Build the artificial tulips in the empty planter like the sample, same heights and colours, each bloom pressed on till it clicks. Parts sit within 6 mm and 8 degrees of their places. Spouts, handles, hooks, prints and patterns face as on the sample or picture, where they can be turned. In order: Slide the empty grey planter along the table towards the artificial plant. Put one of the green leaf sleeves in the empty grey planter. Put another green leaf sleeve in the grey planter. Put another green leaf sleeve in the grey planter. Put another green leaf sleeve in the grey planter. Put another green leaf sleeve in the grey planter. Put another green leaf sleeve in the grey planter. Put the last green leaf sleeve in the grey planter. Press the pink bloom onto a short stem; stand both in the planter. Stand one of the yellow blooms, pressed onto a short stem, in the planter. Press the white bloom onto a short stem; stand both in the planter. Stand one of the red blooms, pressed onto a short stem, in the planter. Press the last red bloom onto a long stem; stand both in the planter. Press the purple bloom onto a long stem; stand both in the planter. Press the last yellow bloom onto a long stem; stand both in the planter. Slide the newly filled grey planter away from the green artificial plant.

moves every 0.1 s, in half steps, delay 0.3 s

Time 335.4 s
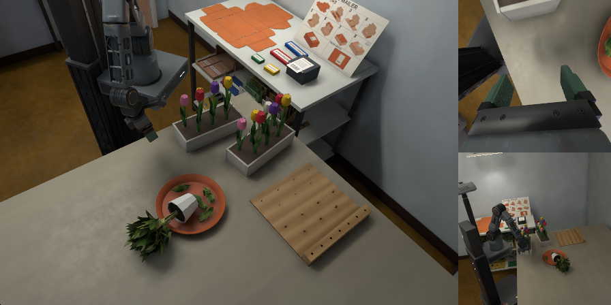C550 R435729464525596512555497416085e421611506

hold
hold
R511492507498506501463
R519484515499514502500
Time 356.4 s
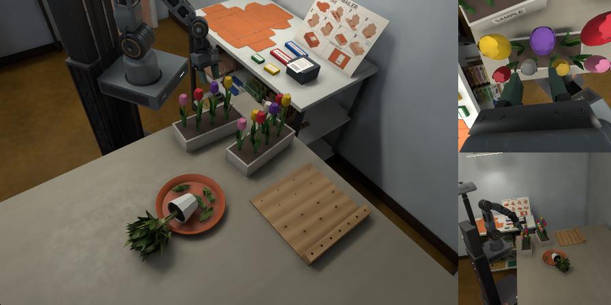C550 R494702509523592470421500438047e418603541

hold
R502500499
hold
hold
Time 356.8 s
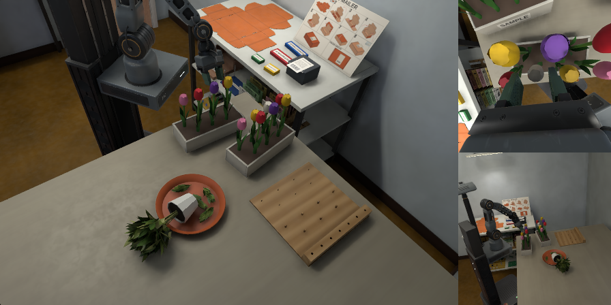C550 R497703509525591468421501438047e422603540

hold
R501514498
R503528495
R503542495499500502500
R501548498
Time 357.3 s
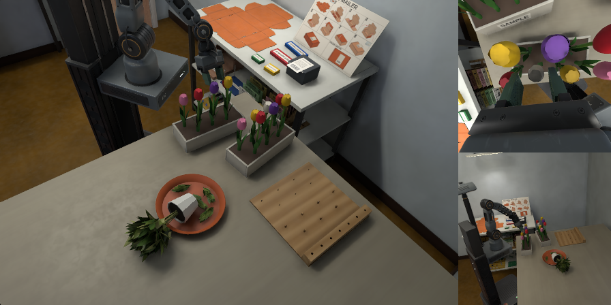C550 R498703509526591468421501438047e422603540

R500544500
R498534501
R498518501
hold
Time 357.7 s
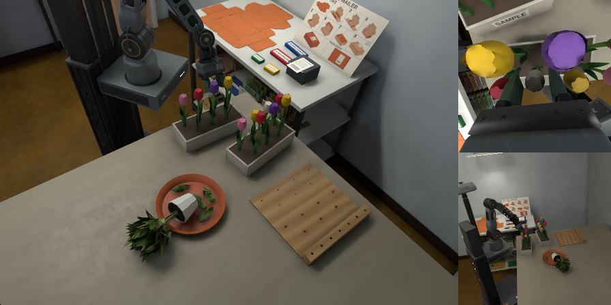C550 R498712508524591468421499438047e430604538

hold
R500500500500500500484
hold
hold
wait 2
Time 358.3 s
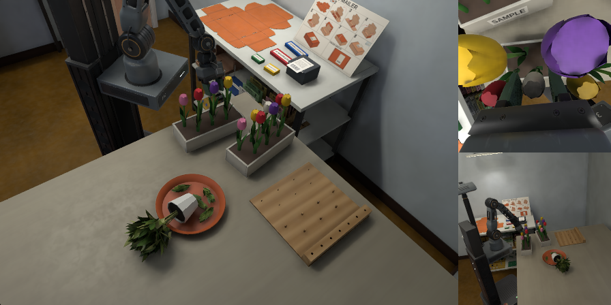C550 R498716508525591468421499438047e434604537

hold
hold
R495498504
R491498505
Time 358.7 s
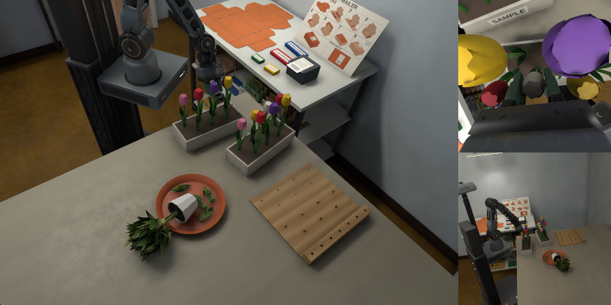C550 R498716508525591468421499438034e434604537

R493500504
R499500502500500500513
hold
hold
hold
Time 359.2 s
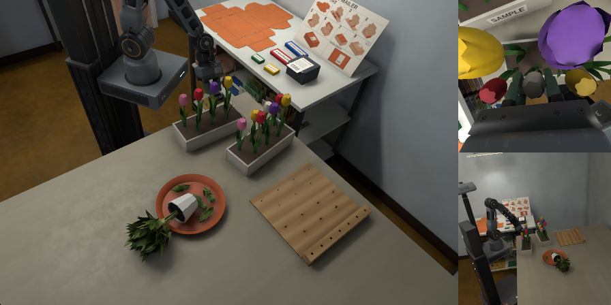C550 R497716509525591468421500438034e433604538

hold
hold
hold
hold
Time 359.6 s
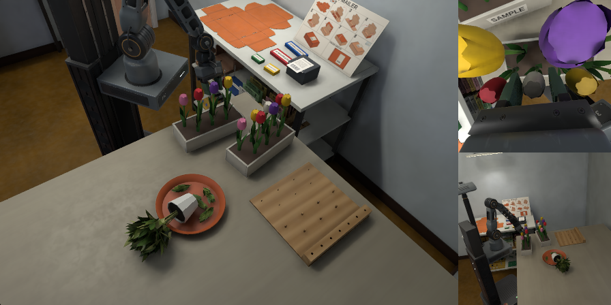C550 R497716509525591468421499438047e433604538

R500482500
R500464500
R500448500
R502442501
R518442511
R534450523
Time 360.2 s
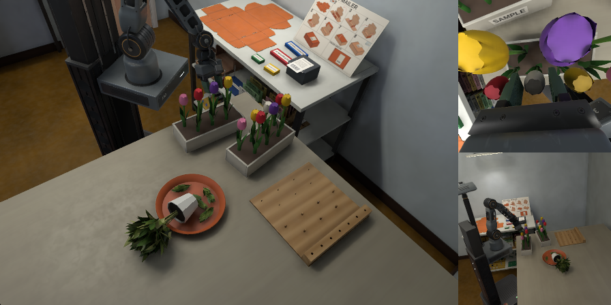C550 R497712509525591468421499438047e429603539

R555470536
R562492540
R549514529
R528526517
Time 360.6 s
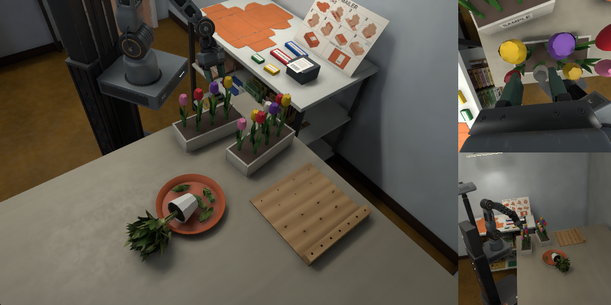C550 R500700511525591468421499438047e422603540

R510520505
hold
R500500500
hold
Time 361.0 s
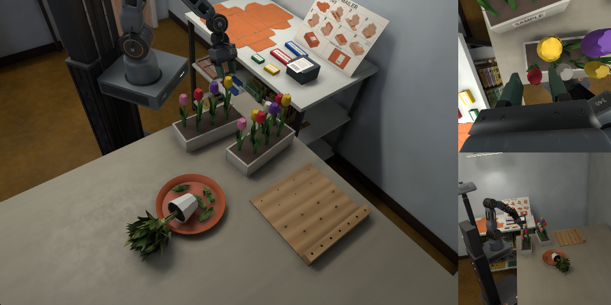C550 R510701517524591467421499439047e431604540

hold
hold
hold
R500514500
R498530501
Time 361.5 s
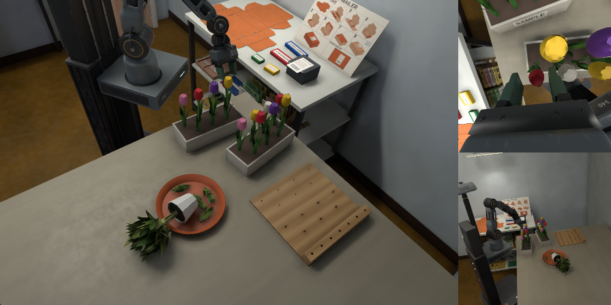C550 R510703518525591468421499438047e432604540

R498544501
R500548500
R500544500
R500532500
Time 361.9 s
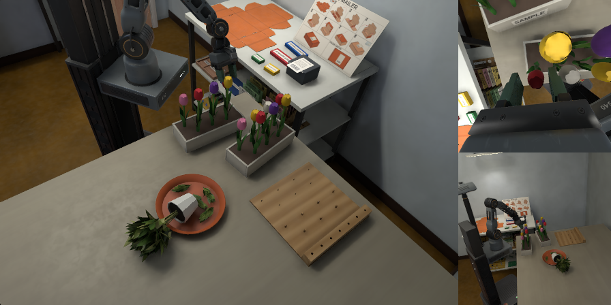C550 R510707518525591468421499438047e434604540

R498516501
hold
R500500500
R500500500502500499484
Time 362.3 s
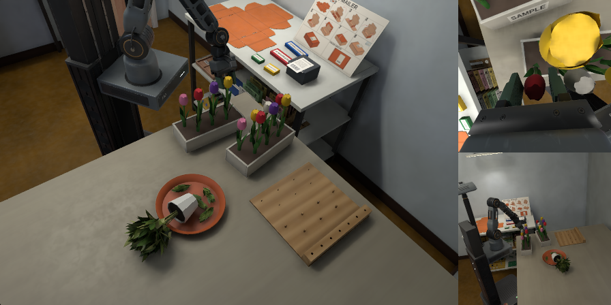C550 R510715518525591468421499438047e441606539

hold
R499500498500500500500
hold
R500500500
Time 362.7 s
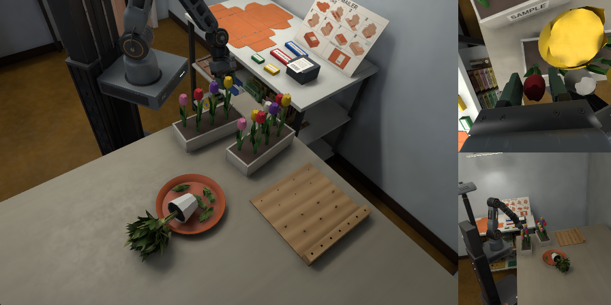C550 R510715518525592468421500438047e442606539

hold
hold
R508500500
R513500500
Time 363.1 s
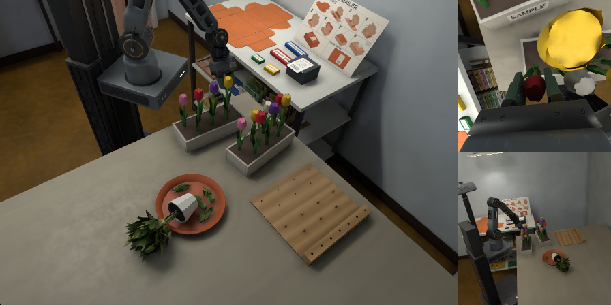C550 R510715518525591468421500438034e442606539

R511500501
R504500501499500498513
R502500499
hold
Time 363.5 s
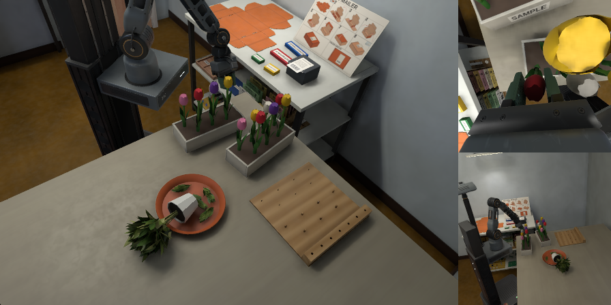C550 R511715518524592468421499438034e443606539

hold
hold
hold
hold
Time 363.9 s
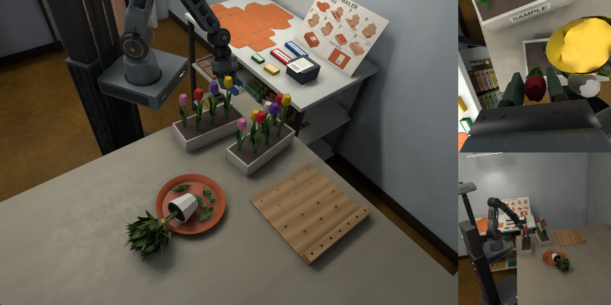C550 R512715518525591467421499438045e443606539

hold
R500480500
R500458500502500499533
R501442502502498499500
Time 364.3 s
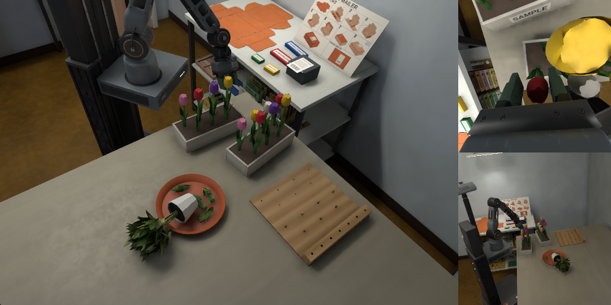C550 R512715518525591468421500438047e443606539

R502438508502496501500
R509450531503492503500
R516470558506486506500
R526492584507480508500
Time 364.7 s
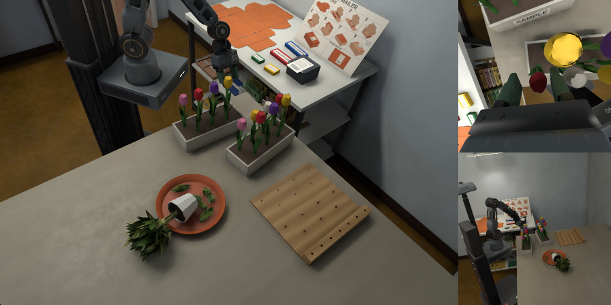C550 R512706518526591469422500438056e437605539

R530510600509478508500
R531524608509476508500
R529530608509476510500
R529534608507476510500
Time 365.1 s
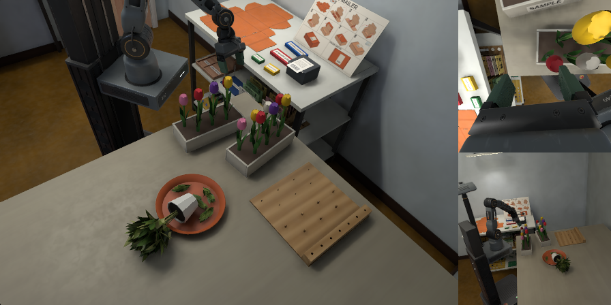C550 R516701531524594475429500429080e434604541

R530536606507476510500
R530540606509476510500
R530540606509476510500
R528542606507476510500
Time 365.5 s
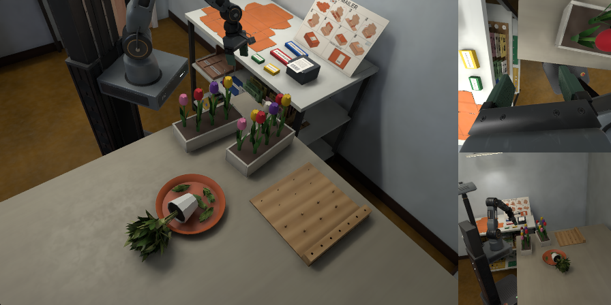C550 R522707554521596484442499418080e444607546

R528542604505476511500
R530544604505476511500
R530544604505476511500
R527544603505476511500
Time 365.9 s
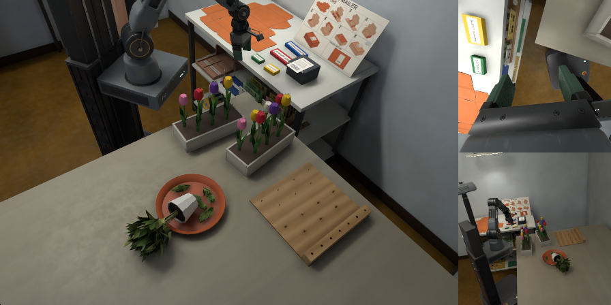C550 R528715576516598492457499410080e456613555

R527544603506476513500
R528544598503478511500
R526544592503478511500
R520534573502482508500
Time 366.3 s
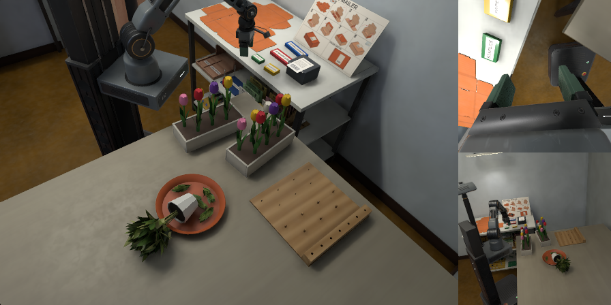C550 R534724598508600497474499404080e467624566

R514524552502488506500
R508514527
R503506510502498501500
hold
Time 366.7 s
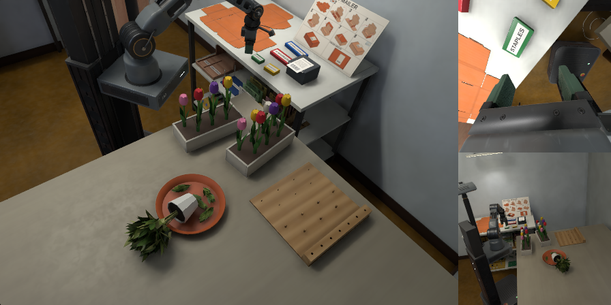C550 R539731615501600499487499401080e475639576

hold
hold
hold
R497494482499504498468
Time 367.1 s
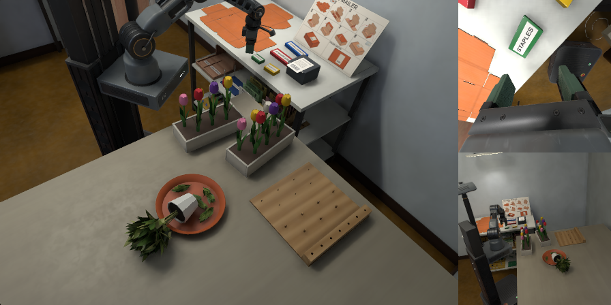C550 R539733618500600500489500401080e477642578

R491486463498510494500
R483476438498518492500
R478470421497524490500
R474468408497528490500
R473466404497528489500
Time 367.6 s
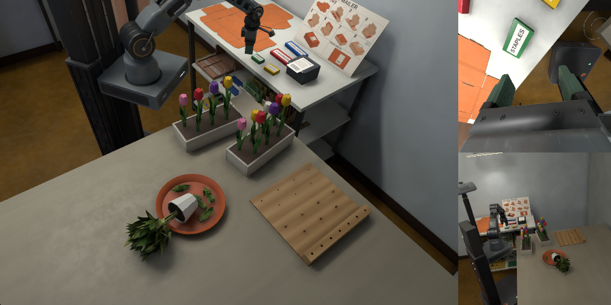C550 R539731614501600500486500401080e475639576

R472464402495528489500
R472464402495528489500
R472466400495530489500
R472466400493530490500
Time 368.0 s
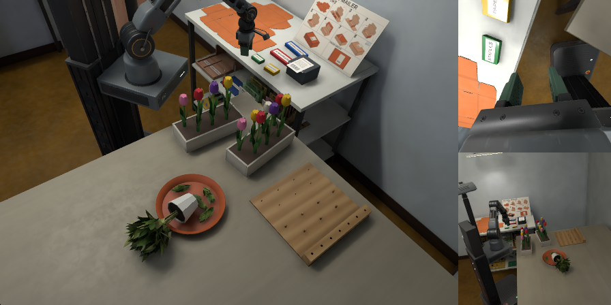C550 R533724594510599497465500406048e468625566

R472466402493528492500
R472466402491528492500
R472466402491530492500
R472466400491530490500
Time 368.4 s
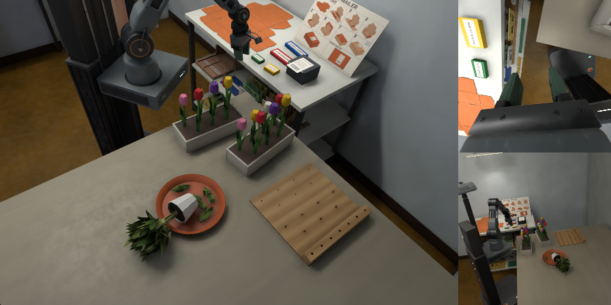C550 R527717573516598490446500416048e458615556

R472466400491528490500
R471468398489528493500
R471470398490530495500
R471470398489530493500
